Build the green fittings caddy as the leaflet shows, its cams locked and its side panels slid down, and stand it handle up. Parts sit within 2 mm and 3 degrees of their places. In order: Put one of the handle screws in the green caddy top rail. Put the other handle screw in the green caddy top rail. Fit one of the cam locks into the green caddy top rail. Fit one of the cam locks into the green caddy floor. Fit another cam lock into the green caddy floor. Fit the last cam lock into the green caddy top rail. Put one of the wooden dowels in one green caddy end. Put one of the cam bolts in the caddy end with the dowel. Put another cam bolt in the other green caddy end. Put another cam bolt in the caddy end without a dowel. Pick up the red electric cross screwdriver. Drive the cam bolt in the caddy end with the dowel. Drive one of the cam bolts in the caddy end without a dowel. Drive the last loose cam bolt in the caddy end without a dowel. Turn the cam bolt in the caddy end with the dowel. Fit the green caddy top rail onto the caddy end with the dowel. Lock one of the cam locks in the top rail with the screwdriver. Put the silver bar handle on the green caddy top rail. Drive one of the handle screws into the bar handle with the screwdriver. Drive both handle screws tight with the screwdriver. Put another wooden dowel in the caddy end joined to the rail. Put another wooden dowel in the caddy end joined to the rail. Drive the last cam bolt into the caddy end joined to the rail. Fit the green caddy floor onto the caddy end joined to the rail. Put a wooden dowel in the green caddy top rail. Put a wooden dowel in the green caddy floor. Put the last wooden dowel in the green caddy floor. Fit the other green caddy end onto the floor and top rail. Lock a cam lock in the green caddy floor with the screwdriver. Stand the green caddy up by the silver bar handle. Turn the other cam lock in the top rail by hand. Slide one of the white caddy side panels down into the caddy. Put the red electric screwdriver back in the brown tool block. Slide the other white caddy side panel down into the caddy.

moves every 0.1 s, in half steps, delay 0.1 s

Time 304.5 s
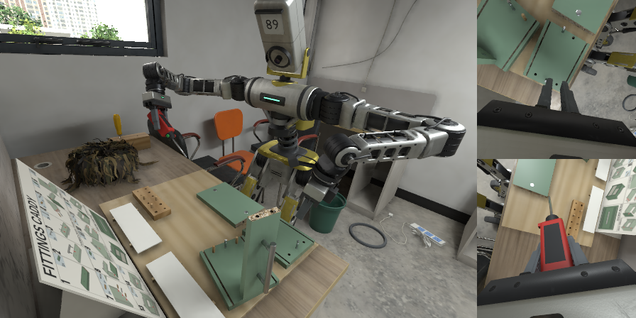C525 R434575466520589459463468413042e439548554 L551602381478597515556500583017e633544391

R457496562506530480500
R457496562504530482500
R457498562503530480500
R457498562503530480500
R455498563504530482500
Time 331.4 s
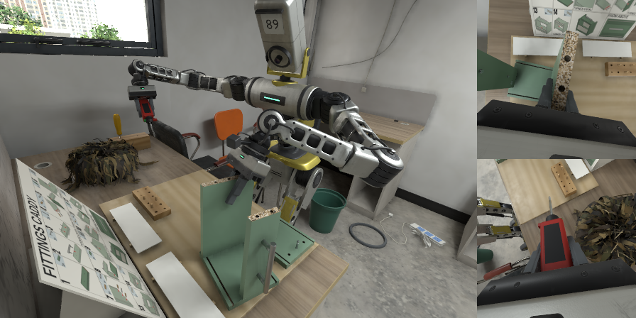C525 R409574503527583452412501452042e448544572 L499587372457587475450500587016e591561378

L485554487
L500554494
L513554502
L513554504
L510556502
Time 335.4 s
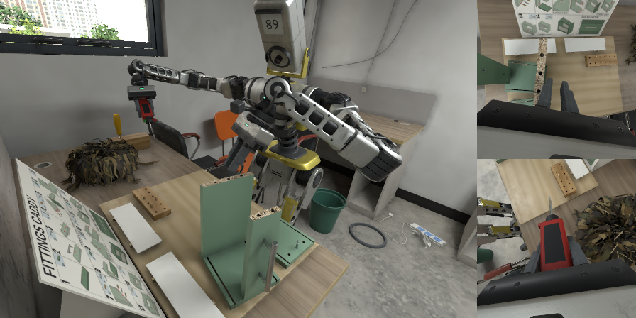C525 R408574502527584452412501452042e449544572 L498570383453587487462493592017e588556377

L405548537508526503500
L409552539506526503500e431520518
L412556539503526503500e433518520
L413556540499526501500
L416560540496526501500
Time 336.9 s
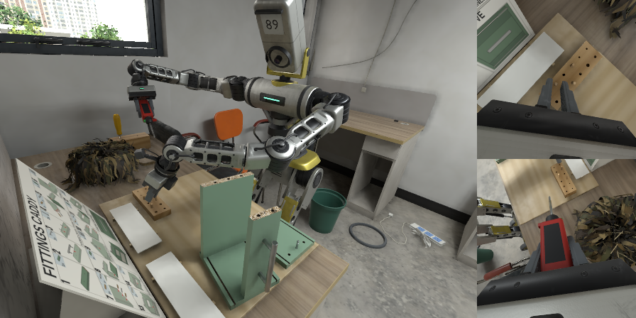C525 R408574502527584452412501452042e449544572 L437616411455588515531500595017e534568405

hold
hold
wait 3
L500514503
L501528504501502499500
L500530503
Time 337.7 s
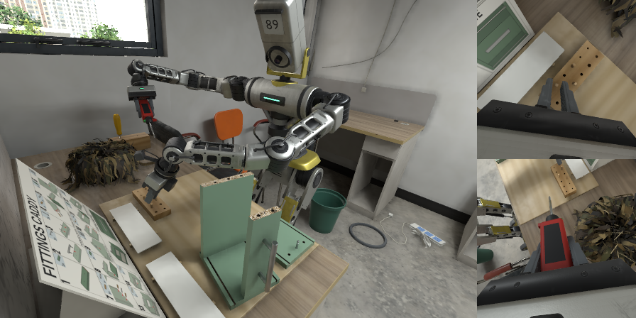C525 R408574502527584452412501452042e449544572 L437618411455588514531501595017e534569406

L500524500
L501514501
hold
hold
hold
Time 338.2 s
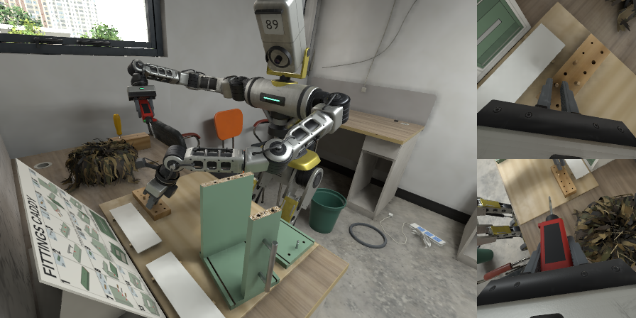C525 R408574502527584452412501452042e449544572 L437623412455588515532500595017e534571408

L500500500500500500483
hold
hold
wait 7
L500488500
L500476500
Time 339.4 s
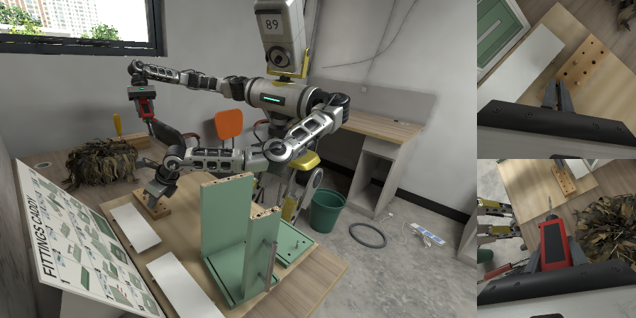C525 R408574502527584452412501452042e449544572 L437623412455588515532500595006e534571408

L501464499
L503456497
L511438489e510472473
L524422479e520466461
L540418469
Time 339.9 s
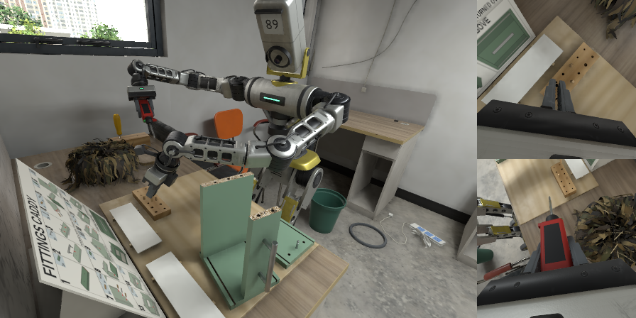C525 R408574502527584452412501452042e449544572 L439610410455588515532500595006e535567404

L549420461
L553422457
L553422457
L553422457
L554422455
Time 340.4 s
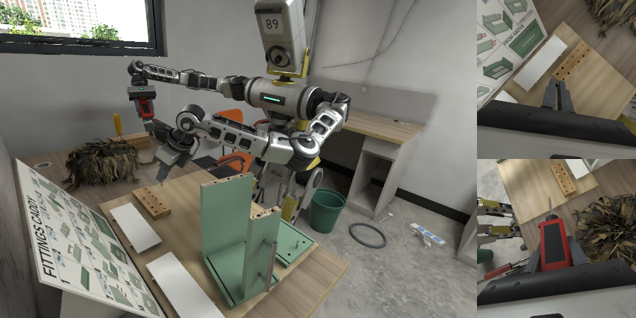C525 R408574502527584452412501452042e449544572 L452588399455588515532500595006e545559392

L558426454
L561432451
L564438448e550470471
L566444444
L570452443
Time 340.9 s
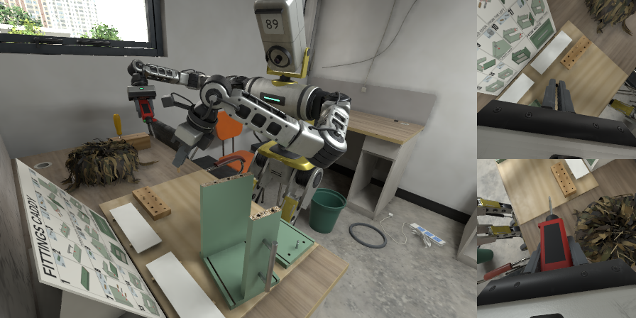C525 R408574502527584452412501452042e449544572 L469569386455588515532500595006e557552383

L574460441
L576466437
L577474436
L580480436
L581486434
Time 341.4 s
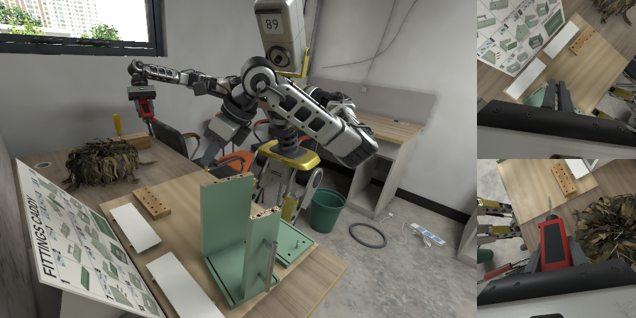C525 R408574502527584452412501452042e449544572 L489559369455588515532500595006e572548378

L581490434
L581492434e552488494
L581492434
L580492436
L571504441
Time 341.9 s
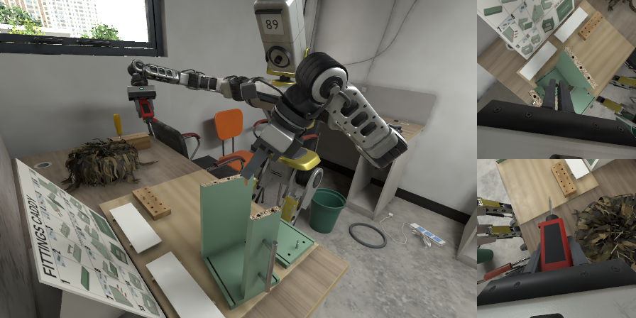C525 R408574502527584452412501452042e449544572 L511557351455588515532500595006e587546376

L560520450
L537534469
L514540489
L500528500
hold
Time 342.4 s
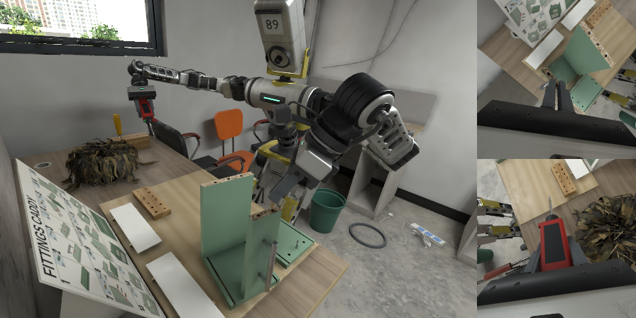C525 R408574502527584452412501452042e449544572 L522563343455588515532500595006e594548376

hold
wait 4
L503506506
L507512510
L507516507
L503518503
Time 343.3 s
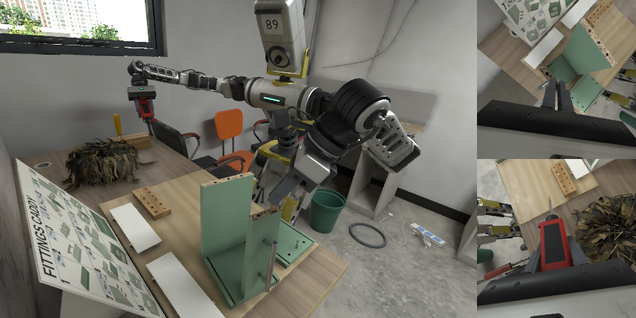C525 R408574502527584452412501452042e449544572 L522565344455588515532500595006e596550377

L500520500
L499526499500500497500
L500524500
L500520500
hold
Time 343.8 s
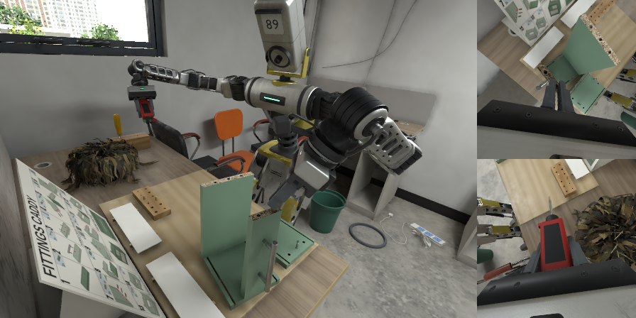C525 R408574502527583452412501452042e449544572 L522568345455588515532501595006e598551377

hold
L499514499
hold
hold
hold
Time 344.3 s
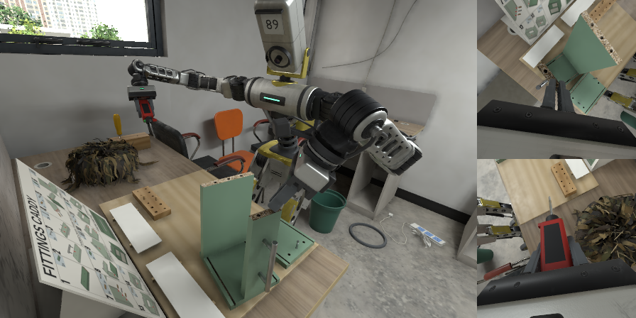C525 R408574502527584452412501452042e449544572 L523569344455588515532500595006e598551377

hold
L500506497
L500500497501500499510
L500496497500500500509
hold
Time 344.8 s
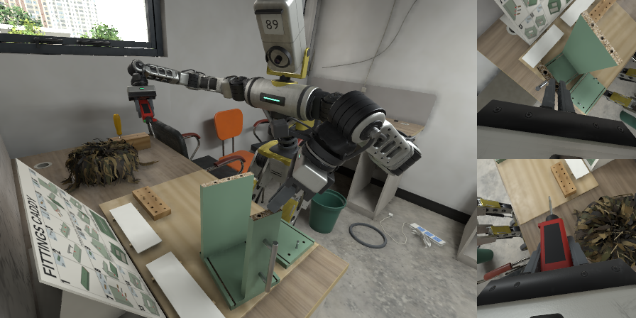C525 R408574502527584452412501452042e449544572 L522569344456588515532500595016e597552377

hold
L500500500499500499500
L500500500497500491500
L500498500495500483500
L500496500495500480500
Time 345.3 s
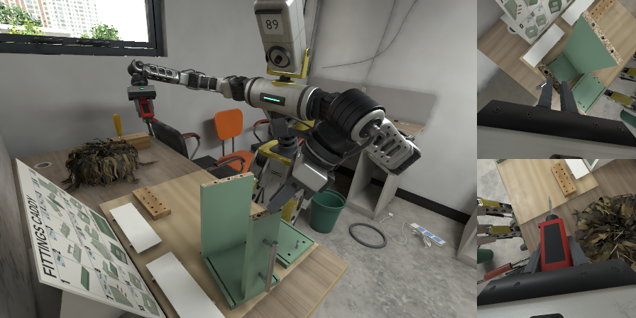C525 R408574502527584452412501452042e449544572 L522569344458590514532500595015e596551377

L501494499493498479500
L503496500492498477500
L501496501492500477500
L501496499493500479500e479472498
Re499500499 L501494499493500479500e483464500
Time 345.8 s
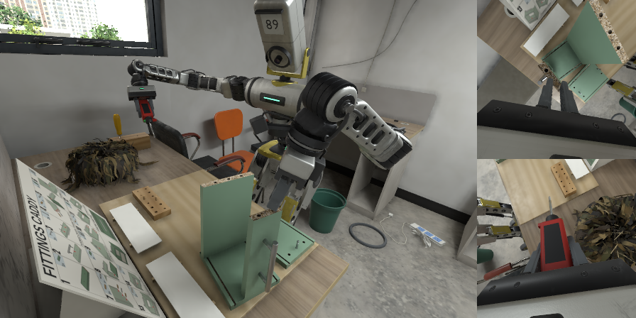C525 R408574502527584452412501452042e449544572 L522568344477597508532500595015e589546376

L501494499492500480500
L500494500492500480500e479468501
L501496499495500480500
L500494500495500483500
hold
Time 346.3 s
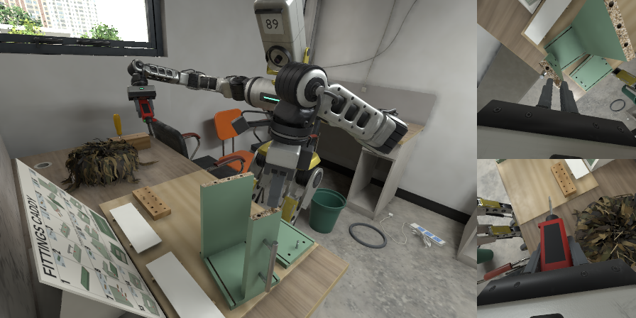C525 R408574502527584452412501452042e449544572 L523566344496600502531500595015e583538376

hold
hold
L501500499500500500485
hold
hold
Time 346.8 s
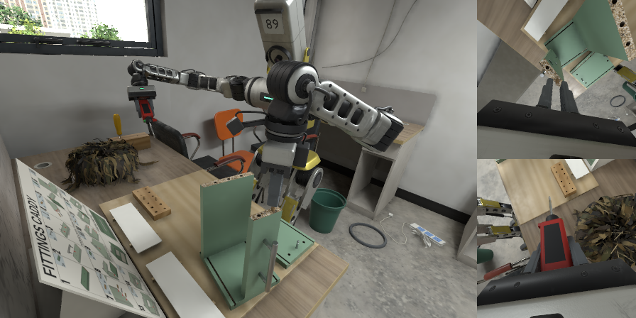C525 R408574502527584452412501452042e449544572 L523566344500600500531500595014e581537376

hold
L500506500e506494500
L501518501e510494499
L501528501e514504500
L500542500e510508499
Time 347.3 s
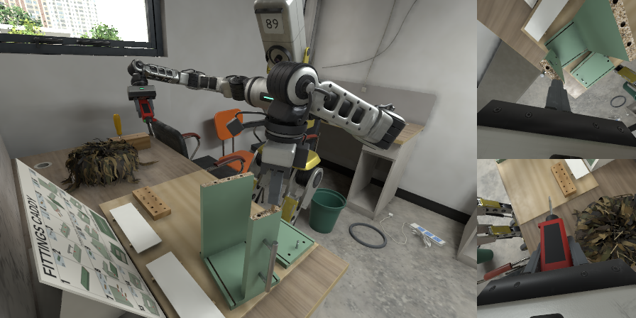C525 R408574502527584452412501452042e449543572 L523566344499600500531501595000e582536376

L500552500
L500560500
L500560500
L500554500
hold
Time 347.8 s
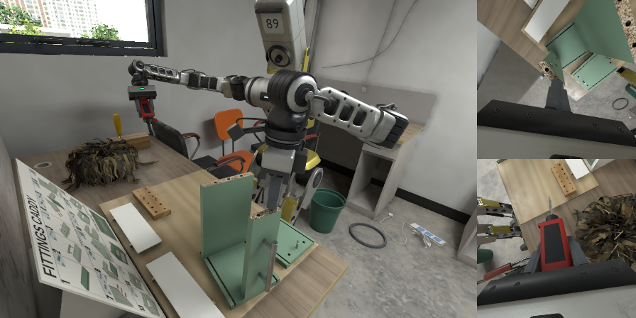C525 R408574503527583452412501452042e449543572 L522569344498600498531502595000e584536376

hold
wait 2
L501530499503500497500
L500508497501500499500
L497478500
L493452507500502503517e493470504
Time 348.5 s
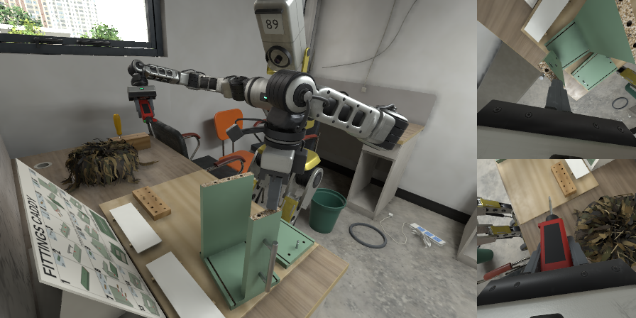C525 R408574502527584452412501452042e449544572 L522569344499600499531502595000e584536376

L471452534501504507500
L450478560504506510500
L436502574507506510500
L433514580508506511500
L431516581507508513500
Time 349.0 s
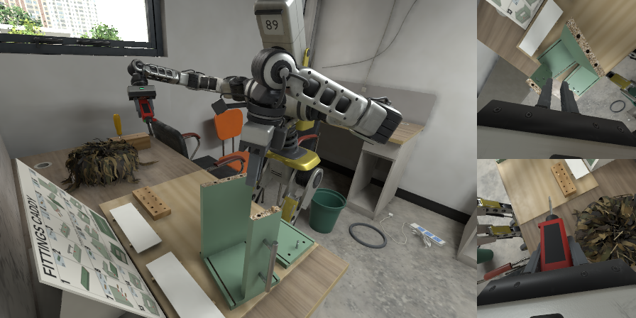C525 R408574502527584452412501452042e448544572 L511562357492600502535501594017e580533377

L431520581507508513500e475512503
L431522581507508513500e470510504
L431528578506508511500
L430532574507506510500
L430536571507506510500
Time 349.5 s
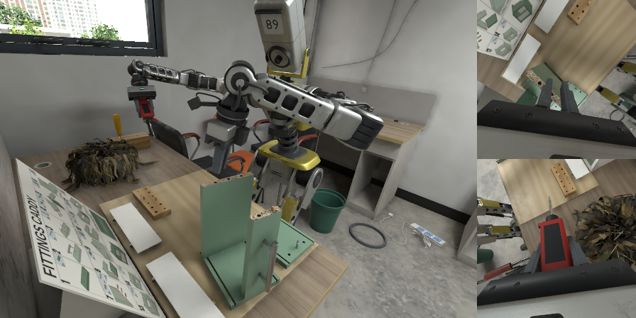C525 R408574502527584452412501452042e449544572 L492568379481598508542500591017e572537378

L429540567506506511500
L429546564506508511500
L430552560506506511500e453526518
L432556556506506511500e457526519
L432558553504506510500
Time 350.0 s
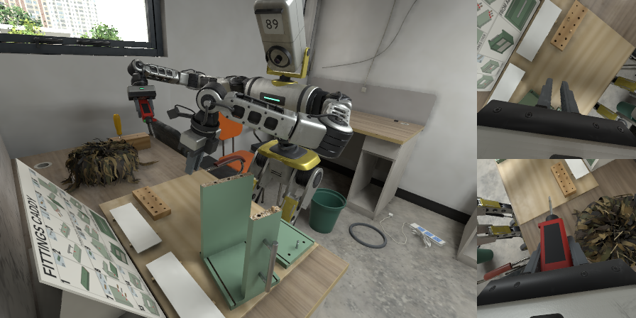C525 R408574502527584452412501452042e449544572 L472581396473595515547499588017e558544382

L432562553506506509500
L432562550504506510500
L433562549504504510500
L433562549504504510500
L432564550504506510500
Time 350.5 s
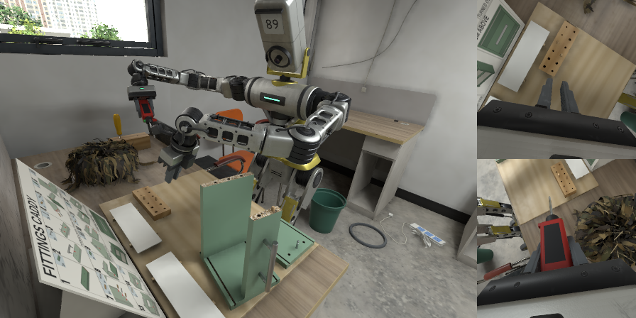C525 R408574502527584452412501452042e449544572 L454597411466592521552499586017e545554391

L433562549504506510500
L437560545503504509500
L454552531503502506500
L474542517501502504500
L490524504
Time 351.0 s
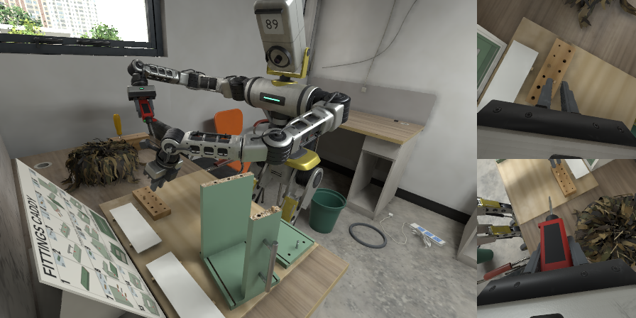C525 R408574502527584452412501452042e449544572 L438613422462589526555499583017e532562405

hold
hold
L501500499
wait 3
L500516500
L500534500
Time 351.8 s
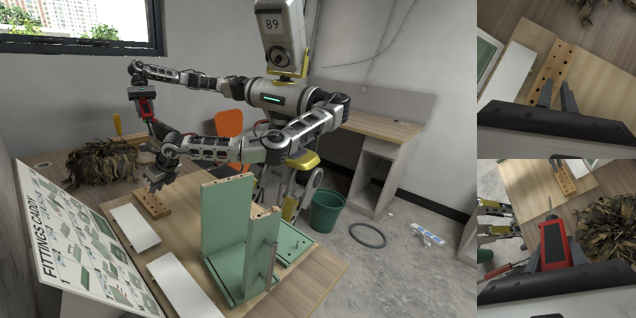C525 R408574502527584452412501452042e449544572 L438615422461588526555500583017e532563407

L500538500e497510508
L500528500
L500514500
L501506501
hold
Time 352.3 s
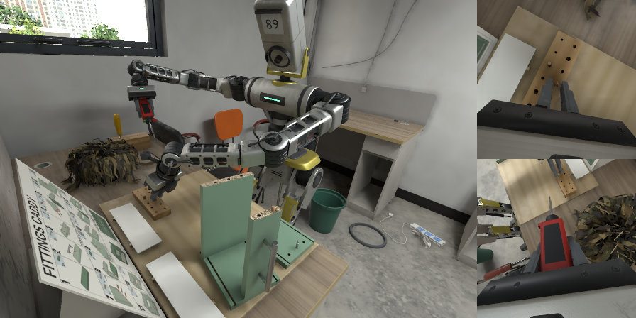C525 R408574502527584452412501452042e449544572 L438623422461588526555500583017e531566408

hold
hold
L500500500500500500483
hold
hold
hold
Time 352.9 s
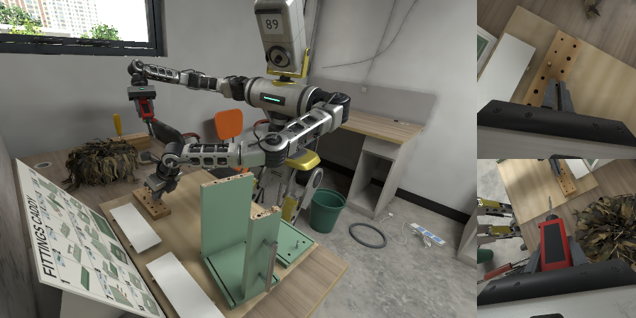C525 R408574502527584452412501452042e449544572 L438623422461588526555500583006e531566408

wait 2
L500488500
L500476500
L501464499
L503456497
L513442485
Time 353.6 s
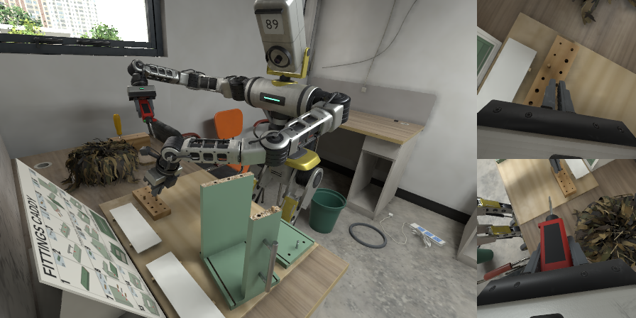C525 R408574502527584452412501452042e449544572 L438617422461588526555500583006e531564407

L527432473
L544432457
L554436447501500499500e550470443
L560440441
L560442441
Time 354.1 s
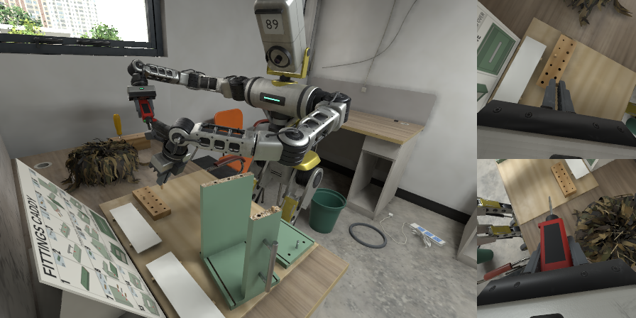C525 R408574502527584452412501452042e449544572 L448600412461588526555500583006e540558395

L560442441
L560440441
L561440440
L559440440
L560442441
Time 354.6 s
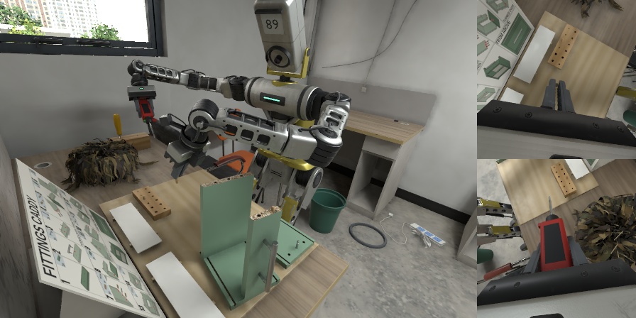C525 R408574502527584452412501452042e449544572 L465583396461588526555500583006e555552384

L560442441e548468478
L560440441
L560440441
L560440441
L559444440
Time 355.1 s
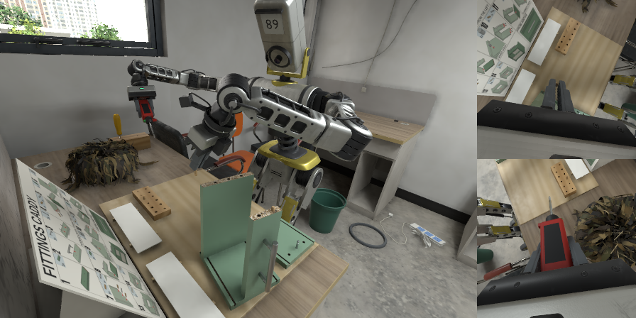C525 R408574502527584452412501452042e449544572 L481567380461588526555500583006e568544379

L554456444
L549478452
L530508471
L510532490
L500528500
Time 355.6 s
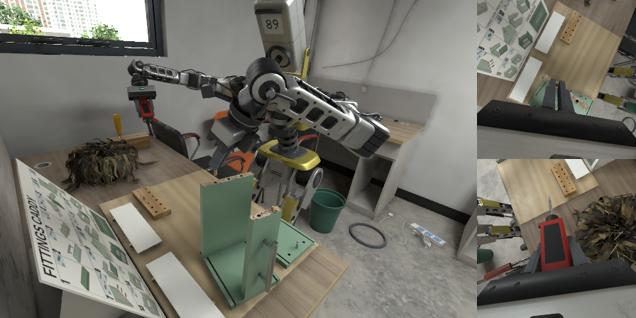C525 R408574502527584452412501452042e449544572 L493562368461588526555500583006e576541377

hold
hold
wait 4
L500502500499500501500
L500502500497500503500
L501506499
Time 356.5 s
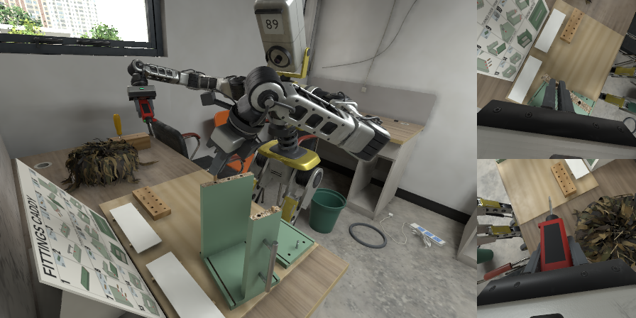C525 R408574502527584452412501452042e449544572 L492564368461588526555500583006e577543377

L501508499497498500500
L500514500
L500518500500500500500
L500522500
L500526500
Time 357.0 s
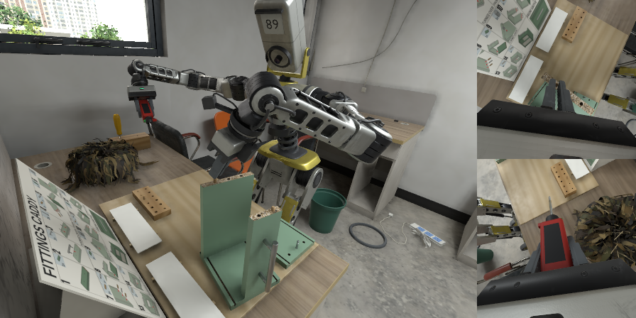C525 R408574502527584452412501452042e449544572 L492566368460588524555502584006e578544377

L500524500
hold
hold
hold
hold
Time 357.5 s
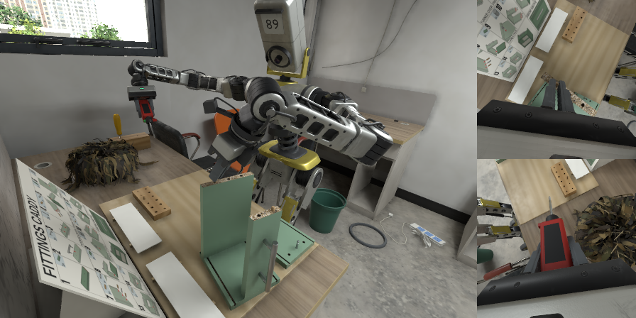C525 R408574502527584452412501452042e449544572 L492568368459588524555503584006e579546377

hold
hold
hold
L499504499
L497500500499500499510
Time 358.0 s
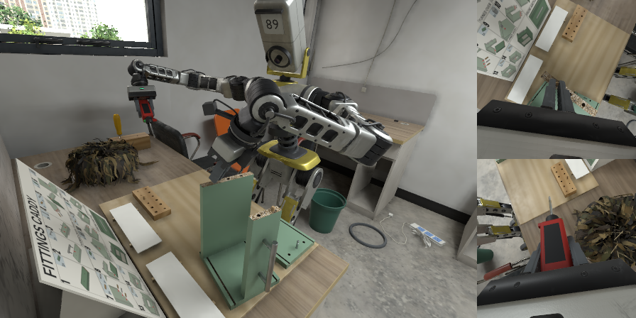C525 R408574502527584452412501452042e449544572 L493569368460588524555502584006e579546377

L497500500500500500509e499490499
hold
hold
L501498499499500499500
L501498499496500493500
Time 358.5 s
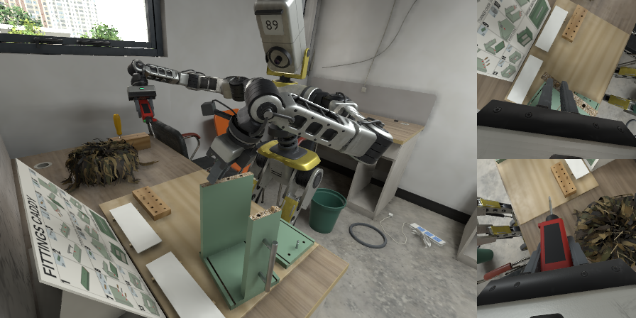C525 R408574502527584452412501452042e448544572 L492569368460588525555502584015e578545377

L500498500490500487500
L500496500487500481500
L500494500489500480500
L500496500489500480500
L501496499487500481500
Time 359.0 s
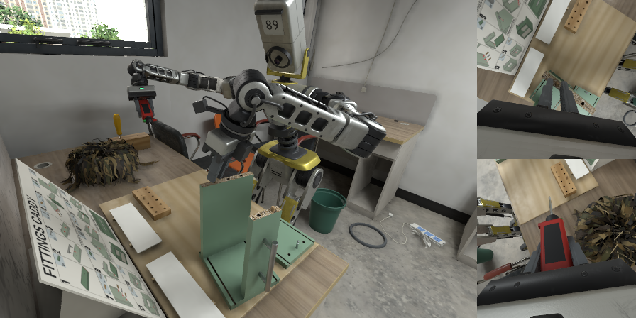C525 R408574502527584452412501452042e448544572 L492568368472594517555501583015e573541377

L501494499487500481500
L503494500489500480500
L501494501489500480500
L501496499487500481500
L501496499489500483500
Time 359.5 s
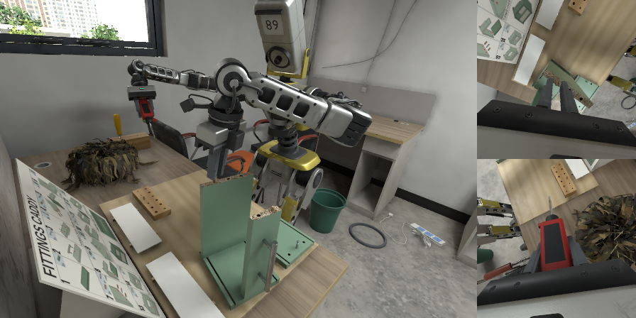C525 R408574502527584452412501452042e448544572 L492567368489599507555500583015e565536380

L500496500492500486500
L500496500494500491500
hold
hold
L500500500500500500485
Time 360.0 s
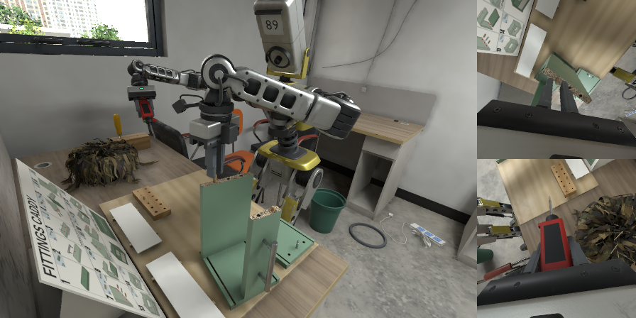C525 R408574502527584452412501452042e448544572 L493566368500600500555500583015e560533382

hold
hold
hold
L500502500
L500512500
L501522501
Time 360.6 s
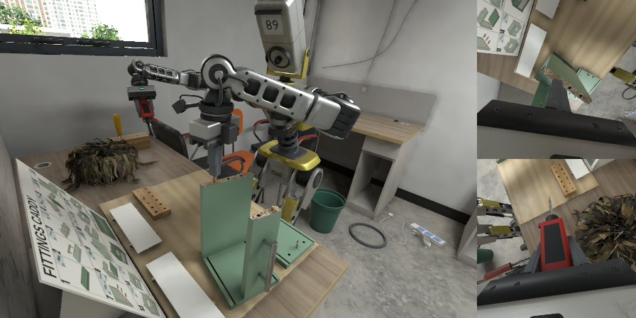C525 R408574502527584452412501452042e448544572 L492566368500600500555500583000e560533382

L501536499
L503550497
L503556494
L503560494
L503558494
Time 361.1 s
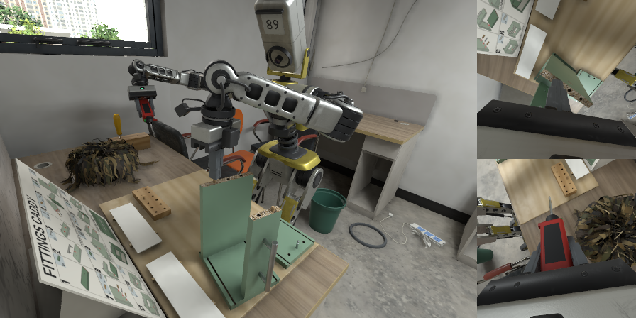C525 R409574503527583452412501452042e449544572 L493569368498600499556502583000e561535381

hold
hold
L501552493
hold
hold
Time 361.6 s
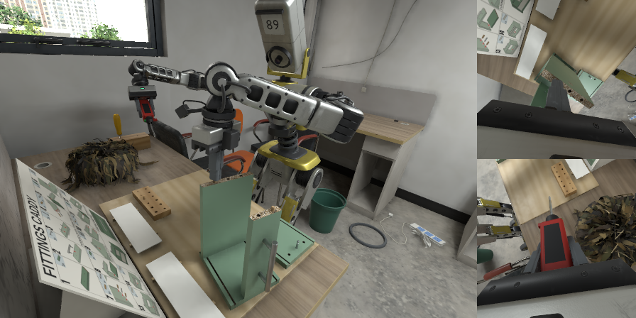C525 R409574503527583452412501452042e449544572 L493569368497600499556502583000e562535381

hold
hold
hold
hold
hold
hold
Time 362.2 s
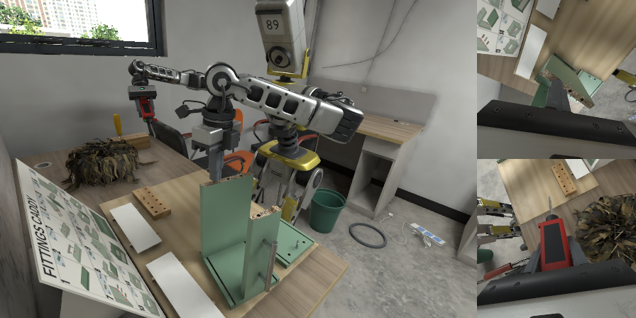C525 R409574503527583452412501452042e448544572 L493569368497600499555502583000e562536381

L500530497501500496500
L497506503501502499500
L494474506501502501500e497480503
L489450511501500504517e493462507
L466474531501492507500e483478511
